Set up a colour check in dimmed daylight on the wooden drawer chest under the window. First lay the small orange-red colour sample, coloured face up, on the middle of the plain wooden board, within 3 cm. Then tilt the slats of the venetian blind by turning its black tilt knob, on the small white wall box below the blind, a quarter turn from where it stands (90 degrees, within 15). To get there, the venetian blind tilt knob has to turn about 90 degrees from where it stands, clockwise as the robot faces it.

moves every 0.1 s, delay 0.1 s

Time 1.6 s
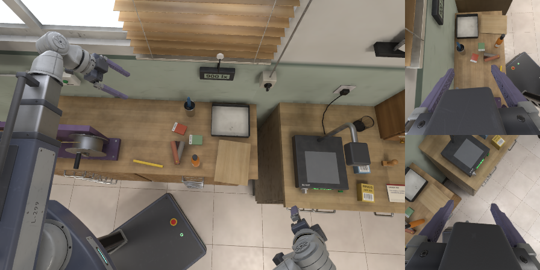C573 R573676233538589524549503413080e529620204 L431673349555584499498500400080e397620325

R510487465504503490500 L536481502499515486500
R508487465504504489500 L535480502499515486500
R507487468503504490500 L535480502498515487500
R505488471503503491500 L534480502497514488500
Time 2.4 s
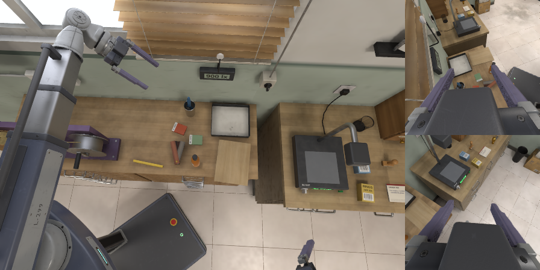C573 R578668213558577528543500410080e519620185 L454660351572564473465500406080e407620343

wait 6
R500499499
hold
hold
L501499499
R500500500 L501500499
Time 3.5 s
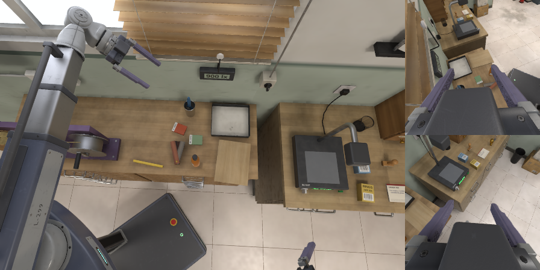C573 R578668212558577527542500409080e519620185 L455660351573563473465500407080e408620343

R500503500e500503500 L501502499e500503501
R500507500e500507500 L500506499e500507501
R500511499e500512500 L500510500e500512501
R500514499e500515500 L500514500e500515501
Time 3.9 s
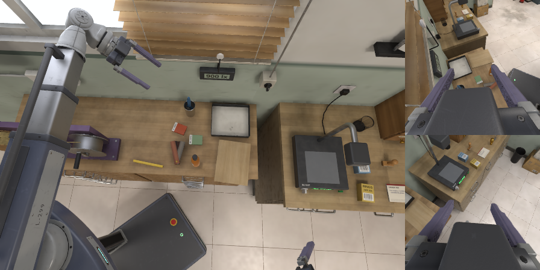C573 R578670212558577527542500409080e519622185 L455662351573563473465500407080e408622343

R501517499e500518500 L500517500e500518501
R501521500e501521500 L500521499e500521500
R501524500e501523501 L500524499e501523500
R500528500e501525501 L500527499e502525500
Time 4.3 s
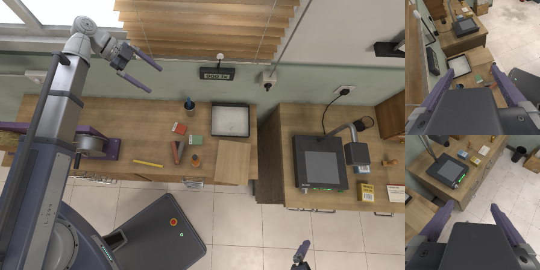C573 R578678212558577527542500409080e519630185 L455670351573563473464500407080e408630343

R500531499e503525502 L500530500e503525500
R500531499e503525501 L501530500e503525500
R500529499e502525501 L501529500e502525500
R500527500e500525500 L501526499e501525501
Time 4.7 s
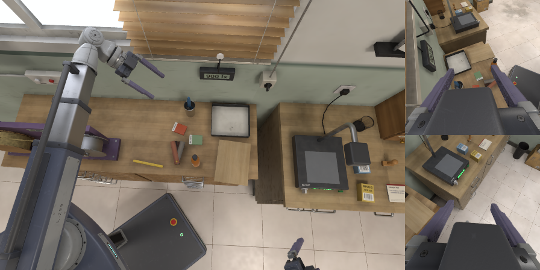C573 R578689212557578527542500409080e520640185 L455681351572564473464500407080e408640343

R500527500e500525500 L500526499e500525500
R500527500e500525500 L500526499e500525501
R500529499e501525501 L500528500e501525501
R500529499e501525501 L500528500e501525501
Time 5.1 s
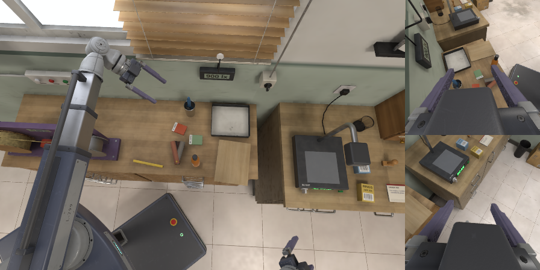C573 R578699212557578527542500409080e520650185 L455691351572564473465500407080e408650343

R501528499e501525501 L500528500e501525501
R501529500e501525501 L500528499e501525500
R500527500e500525500 L500526499e500525501
R500527500e500525500 L500526499e500525501
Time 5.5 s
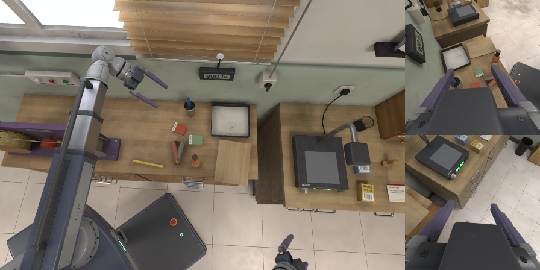C573 R578709212557578527542500409080e520660185 L455701351571564473464500407080e408660343

R500528499e500525500 L500526500e500525501
R500528500e501525501 L500527500e501525501
R500529500e501525501 L500528500e501525501
R500527500e500525500 L500526499e501525500
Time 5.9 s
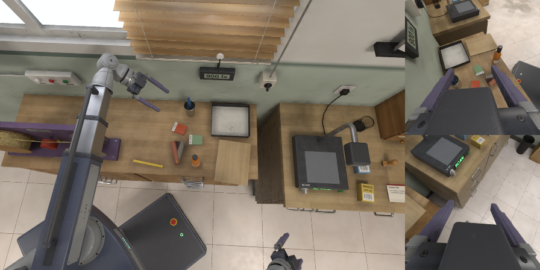C573 R578719212557578527542500409080e520670185 L455711351572564473464500407080e408670343

R500527499e500525500 L501526499e501525500
R500528499e500525500 L501527499e501525501
R501528499e501525500 L500528500e501525501
R501528500e501525501 L500527500e500525501
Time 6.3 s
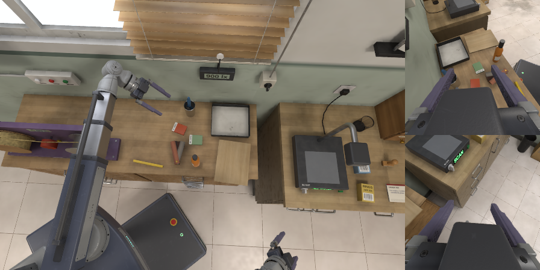C573 R578729212557578527542500409080e520680185 L455721351572564473464500407080e408680343

R500528500e500525500 L500527500e500525501
R500527500e500525500 L500526499e500525501
R500528499e500525500 L500527499e501525501
R500527499e500525500 L500526500e500525501
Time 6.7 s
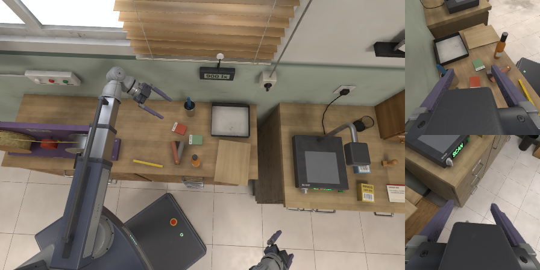C573 R578739212557578527542500409080e520690185 L455731351572564473464500407080e408690343

R500528500e500525500 L500527500e501525501
R500527500e500525501 L500526500e501525501
R500528500e501525501 L500528499e501525500
R500529499e501525500 L500528500e501525500
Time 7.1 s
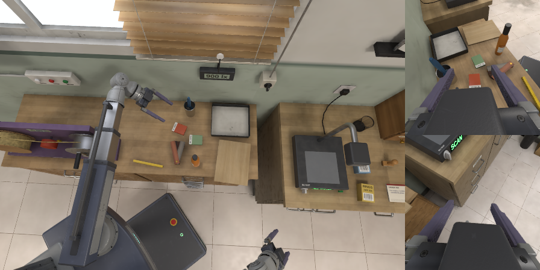C573 R578749212557578527542500409080e520700185 L455741351572564473464500407080e408700343

R500528500e501525500 L500527500e501525501
R501527500e500525500 L500526500e500525501
R500527500e500525500 L500526499e500525501
R500525499e499525499 L501524499e500525501
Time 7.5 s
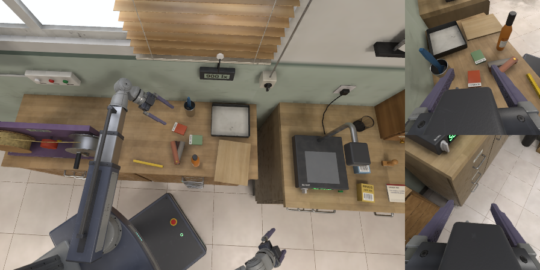C573 R578759212557578527542500409080e520710185 L455751351572564473464500407080e408710343

R500522499e497525499 L501521499e499525501
R500519499e498521499 L500518500e499521502
R500514500e499516500 L500514500e499516502
R500509500e500510500 L500509500e500510501
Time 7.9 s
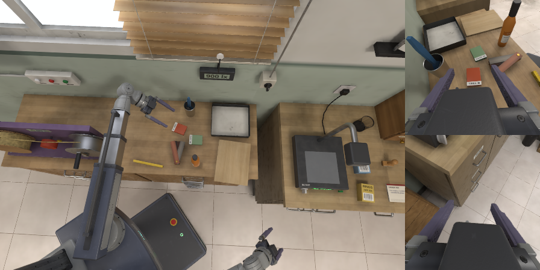C573 R578767212558577527542500409080e519719185 L455758351573563472464500407080e408719343

R500505500e500506500 L500505500e500506501
hold
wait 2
R501500500 L500500499
R501506500e500506500 L500505499e500506501
